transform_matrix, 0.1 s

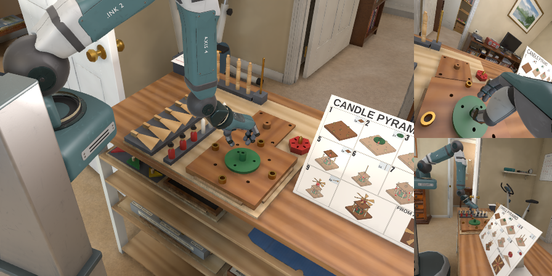R 437 -291 111, 18 6 -98, 61 -79 6, 29, tips 16 25 124, 24 69 125, 6 70 125. Base. Camera -418 -545 843, 72 30 -63, 38 -92 -1
matrix: 0.775 0.607 0.176 0.437 0.608 -0.792 0.057 -0.291 0.174 0.063 -0.983 0.111; gripper: 0.029; thumb: 0.016 0.025 0.124; index: 0.024 0.069 0.125; middle: 0.006 0.070 0.125
base: 0.000 0.000 0.000

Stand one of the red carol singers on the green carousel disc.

matrix: 0.685 0.712 0.152 0.451 0.716 -0.697 0.041 -0.249 0.135 0.081 -0.988 0.133; gripper: 0.027; thumb: 0.015 0.026 0.124; index: 0.024 0.067 0.125; middle: 0.006 0.068 0.125
